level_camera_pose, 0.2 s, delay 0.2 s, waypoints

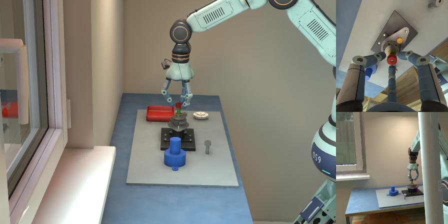R 56 627 1840, 0 100 0, 99 0 12, 34, tips 0 -24 147, 22 13 146, -22 13 146. Base. Camera 781, 1 34 94, 100 -3 0
R514657710500600500599500512034t500500500i500500500m500500500 B500500500

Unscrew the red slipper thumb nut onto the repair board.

R514657710500600500599500512004t500512497i488493497m512493497
